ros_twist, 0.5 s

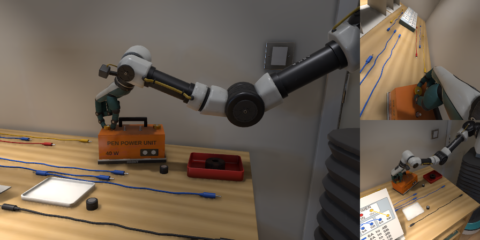R 639 -461 925, 0 0 -100, 76 -65 0, 9, tips 12 30 124, 16 65 125, 7 43 67, -10 40 59, -21 40 54. Base. Camera 540 362 1138, -15 -96 -23, -99 14 3

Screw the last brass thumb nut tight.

twist: {linear: {x: -0.001, y: 0.000, z: -0.002}, angular: {x: 0.01, y: 0.00, z: -0.33}}
gripper: {position: 0.000}
thumb: {thumb_x: 0.006, thumb_y: 0.009, thumb_z: -0.004}
index: {index_x: 0.000, index_y: -0.005, index_z: -0.003}
middle: {middle_x: 0.000, middle_y: 0.002, middle_z: -0.007}
ring: {ring_x: 0.000, ring_y: 0.002, ring_z: -0.003}
little: {little_x: -0.001, little_y: 0.003, little_z: -0.006}
cmd_vel: {linear: {x: 0.000, y: 0.000}, angular: {z: 0.000}}
